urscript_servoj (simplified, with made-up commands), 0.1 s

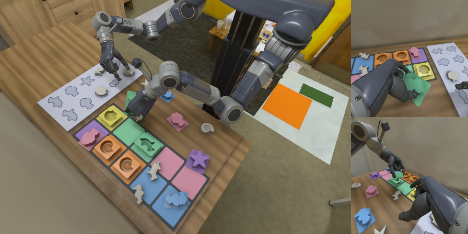R joints 76 49 -52 88 99 -88 -17, 455 -294 165, -9 64 -76, 89 40 24, 56, tips 15 -2 124, 15 95 125, 6 44 74, -10 40 66, -22 39 60. L joints -11 56 -33 76 28 -86 69, 542 -142 156, -18 -58 -80, -96 -8 28, 32, tips 16 -14 124, 15 -78 125, 6 -45 62, -10 -42 56, -22 -42 51. Torso joints 592. Base. Camera 812 249 783, -45 -30 -84, -63 78 6
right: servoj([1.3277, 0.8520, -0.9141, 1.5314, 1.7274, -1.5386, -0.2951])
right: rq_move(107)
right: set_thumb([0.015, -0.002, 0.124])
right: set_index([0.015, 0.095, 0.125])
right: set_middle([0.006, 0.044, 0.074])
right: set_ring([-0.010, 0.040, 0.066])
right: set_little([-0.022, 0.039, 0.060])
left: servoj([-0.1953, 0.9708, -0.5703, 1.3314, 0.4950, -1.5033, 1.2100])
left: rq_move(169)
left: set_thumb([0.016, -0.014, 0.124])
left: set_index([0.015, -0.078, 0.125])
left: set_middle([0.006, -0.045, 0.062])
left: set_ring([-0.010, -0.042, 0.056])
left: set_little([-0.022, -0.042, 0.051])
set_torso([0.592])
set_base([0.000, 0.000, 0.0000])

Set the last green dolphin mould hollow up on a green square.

right: servoj([1.2492, 0.8443, -0.8924, 1.4752, 1.8001, -1.4603, -0.2134])
right: rq_move(106)
left: servoj([-0.1828, 0.9640, -0.4939, 1.3329, 0.5542, -1.4892, 1.2699])
left: rq_move(210)
left: set_thumb([0.017, -0.029, 0.122])
left: set_index([0.017, -0.063, 0.123])
left: set_middle([0.006, -0.044, 0.063])
left: set_ring([-0.011, -0.042, 0.056])
set_torso([0.591])
